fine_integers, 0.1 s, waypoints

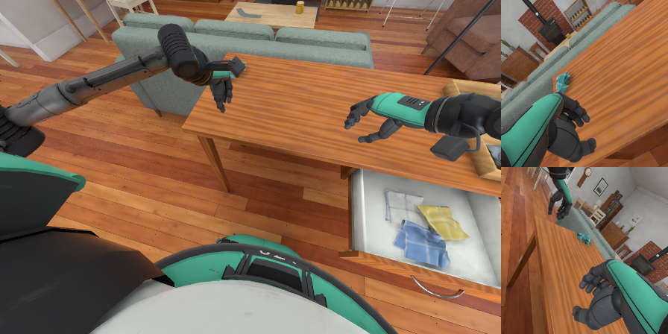R 461 -154 945, 17 20 -97, 62 74 26, 31, tips 15 24 125, 21 69 126, 4 70 126, -12 70 122, -27 72 109. L 507 217 922, 0 -1 -100, -100 0 0, 28, tips 15 -25 125, 21 -68 126, 4 -68 125, -13 -69 121, -28 -71 109. Base. Head 15 54. Camera 122 22 1276, 46 15 -87, 26 -97 -3
46113,-15434,94489,10378,28431,3739,3065,1490,2384,12464,2115,6941,12562,421,6957,12551,-1224,7038,12193,-2701,7221,10896,50674,21745,92181,22150,-22097,101,2806,1493,-2516,12465,2075,-6831,12570,401,-6813,12528,-1281,-6912,12116,-2758,-7072,10950,0,0,0,2626,9425

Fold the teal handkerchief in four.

46135,-15667,94443,10339,28455,3733,3026,1478,2388,12467,2117,6879,12514,419,6916,12507,-1226,7066,12195,-2703,7206,10896,50688,21547,92228,22167,-22112,65,2777,1508,-2483,12470,2073,-6837,12569,403,-6820,12525,-1279,-6918,12113,-2756,-7089,10950,540,87,-2,2491,9441
